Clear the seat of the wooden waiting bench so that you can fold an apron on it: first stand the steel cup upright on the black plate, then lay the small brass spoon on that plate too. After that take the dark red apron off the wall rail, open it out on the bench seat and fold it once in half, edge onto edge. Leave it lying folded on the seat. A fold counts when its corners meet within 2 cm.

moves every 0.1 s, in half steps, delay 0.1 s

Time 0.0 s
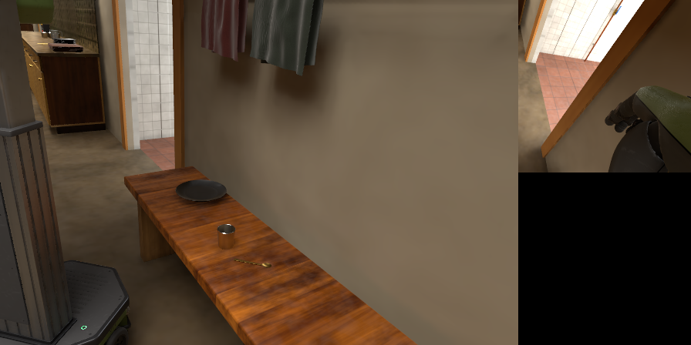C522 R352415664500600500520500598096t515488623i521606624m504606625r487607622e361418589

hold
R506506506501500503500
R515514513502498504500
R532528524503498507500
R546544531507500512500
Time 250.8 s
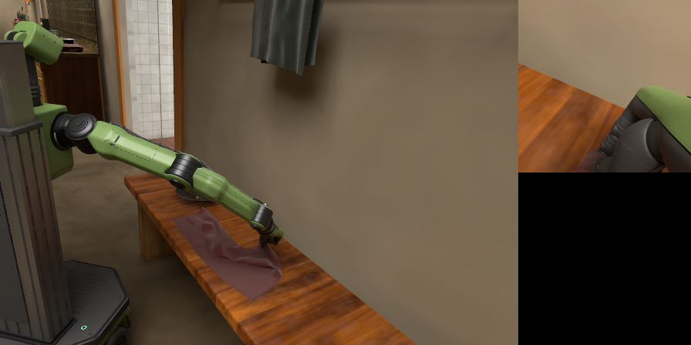C522 R520689539476593527574500567000t515539625i516553626m507545562r490542556e453609502

R493450471513466492500t501516494i503484494
R491460470510470490500t501518493i503482493
R491472474506478492500t502520492i504480492
R493484486502488497500t500518494i501482493
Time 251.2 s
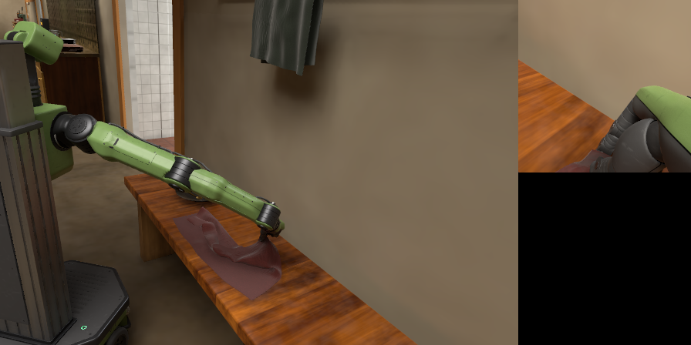C522 R519681534476593528559491580000t517539625i520553626m507545562r490544555e452611502

Rt500513496i499488496
Rt501513496
hold
hold
R497492486502490494500
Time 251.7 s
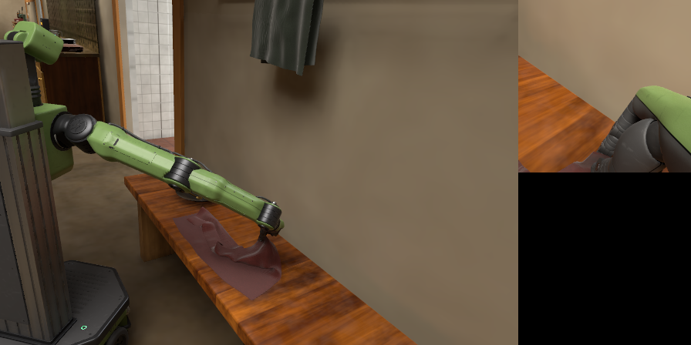C522 R518680532476593528556490582000t515538625i517553626m507545562r490544555e452611502

R493484471502478487500
R489480456500468478500
R484478446500462471500
R482482437500460468500t501515495i501487495
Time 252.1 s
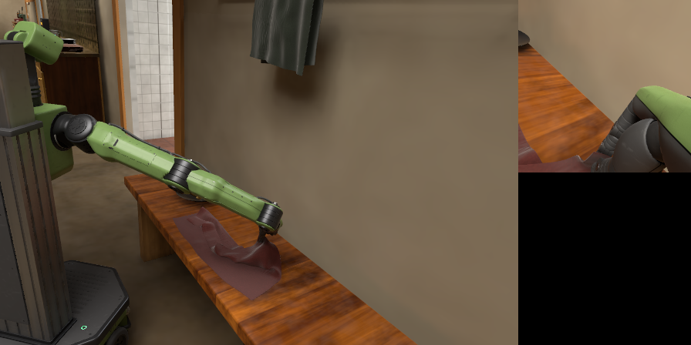C522 R517677525483595525538483591000t515538625i517552626m507545562r490544555e452612501

R481488436498460467500t502517494i502485494
R478498437499460466500t502519493i503483493
R478506437499462463500t502522492i503481492
R477516438497464464500t503524491i504479491
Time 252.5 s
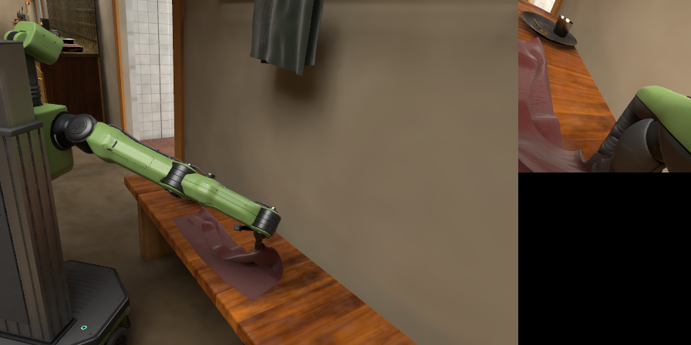C522 R513675511502598522505478597000t514538625i517552626m507545562r490544555e451615499

R474524442497466464500t502518494i502485494
R473532443497466464500t501514496i501487495
R474534449498468467500
R478532461498476474500
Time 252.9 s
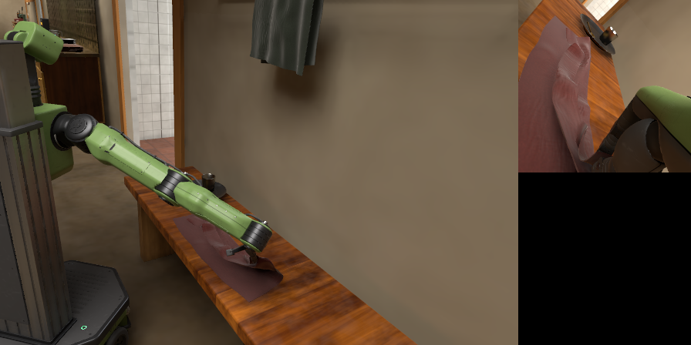C522 R509681498522595524474482595000t514539625i517553626m507545562r490544555e447619495

R484526474498484482500
R492514487500490490500
R498504496
hold
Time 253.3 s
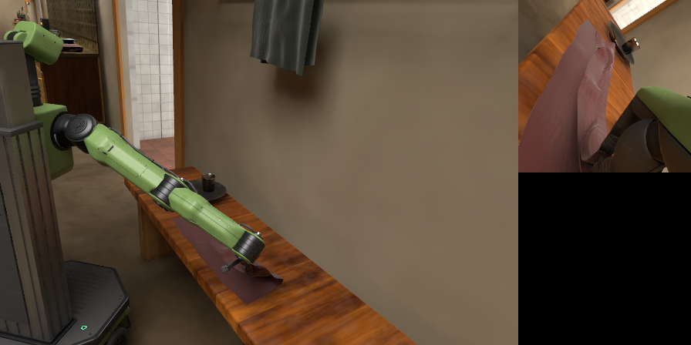C522 R506685493531592526462487592000t513540625i516554626m507545562r490544555e445622491

hold
hold
R500500500500500500500
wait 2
R493504488498498499500
R486508478496494495500
R482512473496492495500
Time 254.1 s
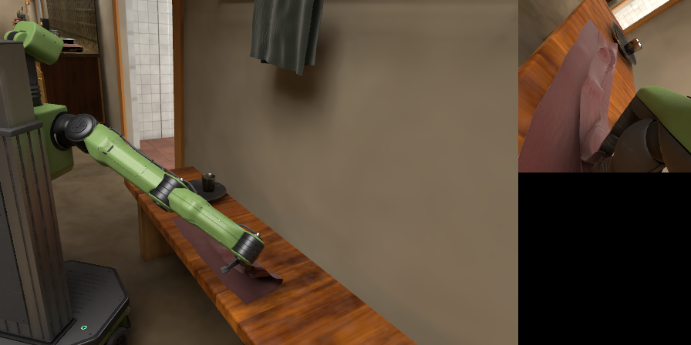C522 R505686492531592525461488591000t513540625i516554626m507545562r490544555e445622491

R482516473497492493500
R482518473497494493500
R484520474497494493500
R483520479497494493500
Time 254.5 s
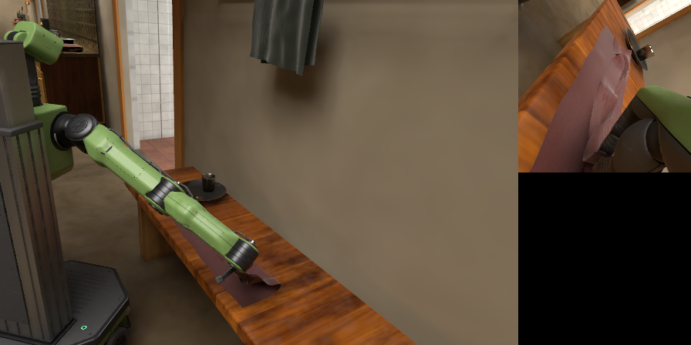C522 R502689486534591525455492589000t513540625i516554626m507545562r490544555e443624488

R485518483499496494500
R492510490
hold
hold
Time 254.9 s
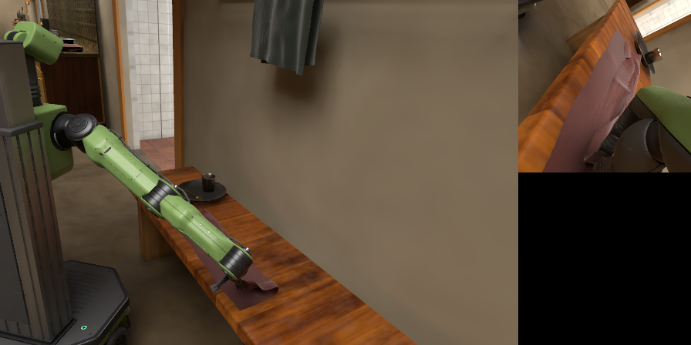C522 R499692483536590525453494588000t513540625i516554626m507545562r490544555e441625486

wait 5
R498508499
R496514499498500499500
R494518498
R494516498500502500500
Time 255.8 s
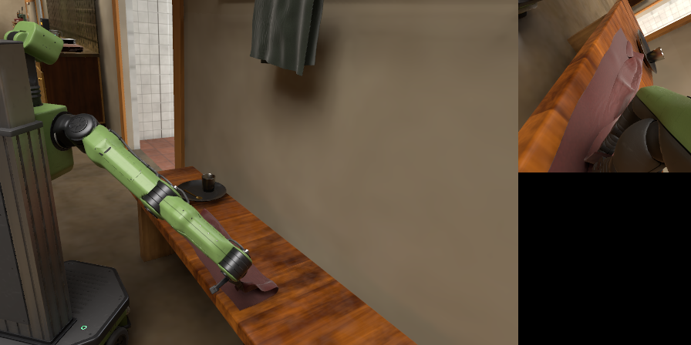C522 R499695483537590525453495588000t513540625i516554626m507545562r490544555e440626485

R496510499t502508497i501491497m500499503r500499503
Rt502499499i500500499m500498507r500499505
Rt502493499i499507499m499500508r500497508
Rt502493499i499508499m499500509r500499506
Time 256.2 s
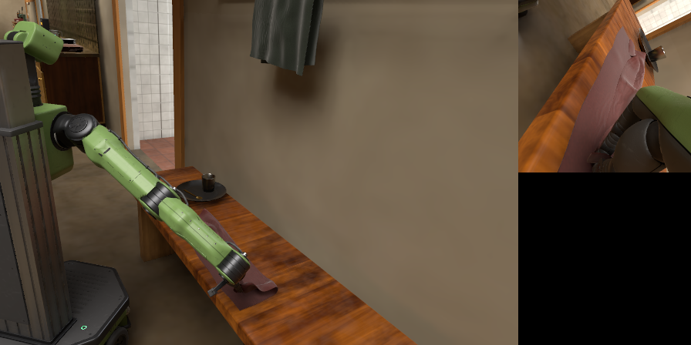C522 R498696482537590525454495589000t514537625i516555626m506544569r490542561e440626485

Rt501494500m500500502r500499505
Rt500497500m500500502
Ri500501500m500500501r500499502
Rt500497500i500503500
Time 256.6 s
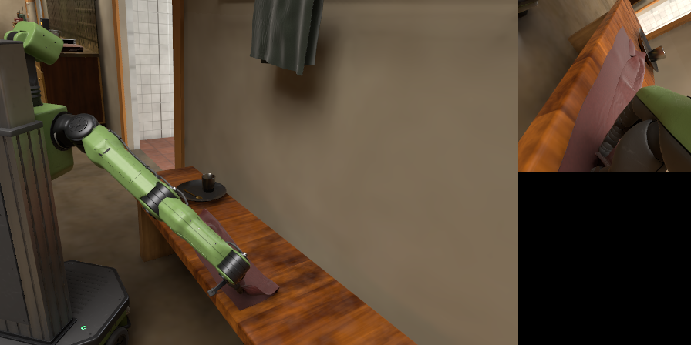C522 R498696482537590525454495589006t515532624i516561625m506544574r490540566e440626485

R499500502
R497500505502498501500t500496500i499505500
R496500507t500496500
R496498507503498502500t500496500i499505500
R496496507t500496500i500505500
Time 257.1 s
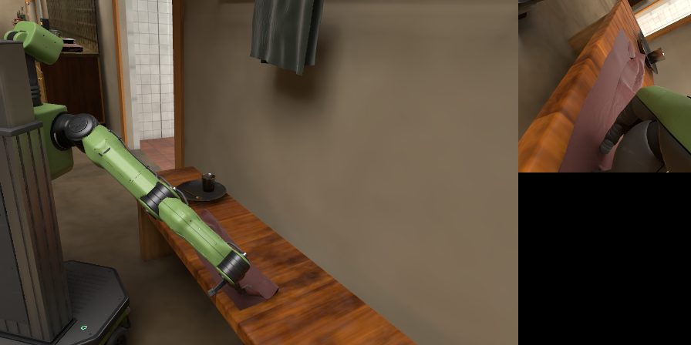C522 R497697483536590526453494588012t515528624i515566625m506544574r490540566e440626485

R497496505502498501500t500496500
R497496505502498501500t500495500i500505500
R497494505501498503500t500496500
R498496503t500497500i500503500
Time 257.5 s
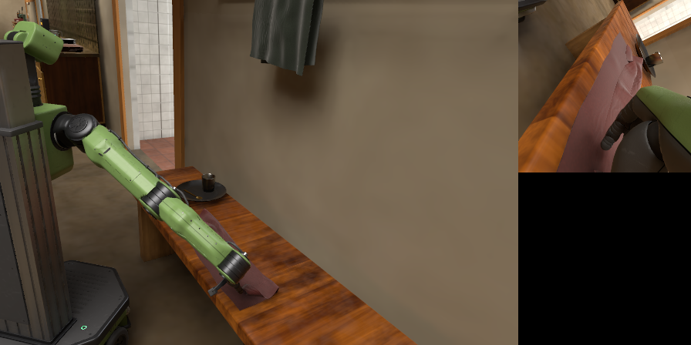C522 R497696484535590528452491587020t515523624i515571625m506544574r490540566e440626485

R499498502500500500500t500498500
hold
hold
hold
R500480500503498502500
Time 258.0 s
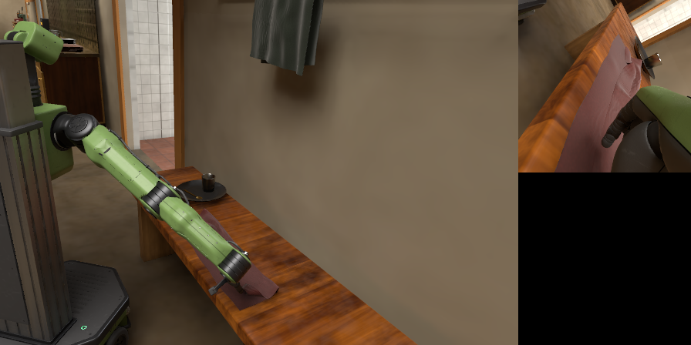C522 R496695485534590528452491587024t515520624i515574625m506544574r490540566e440626485

R501458498504496505500
R500442500502492508500
R499438502498490511500
R499444504495488511500
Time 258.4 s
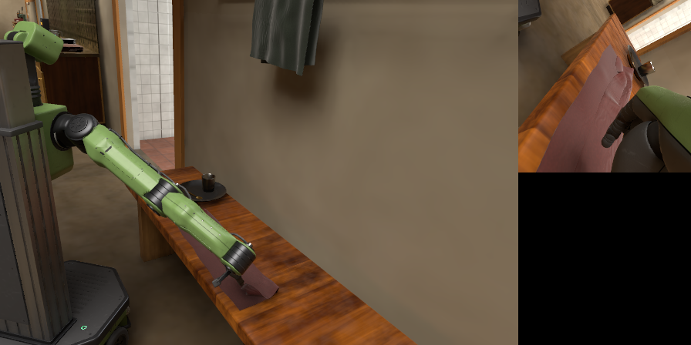C522 R496686485528591531448487585025t515520624i515574625m506544574r490540566e442624487

R499456504495490511500
R498476503
R499494502499498502500
hold
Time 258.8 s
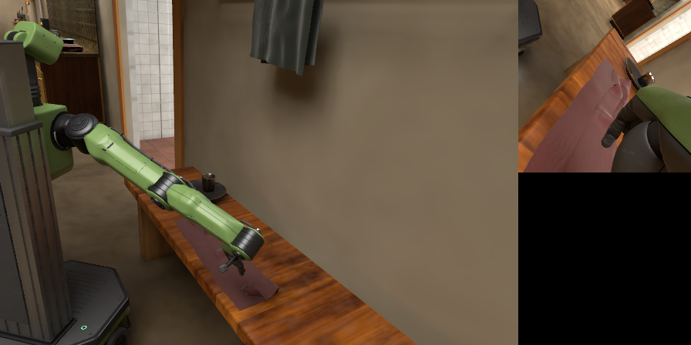C522 R496679485521593530445486582025t515520624i515574625m506544574r490540566e444619488

R500500500
R500500500500502500500t501504500i500497500
R502502501498510506500
R505504503494518513500t501510499i501491499m500500498r500500498
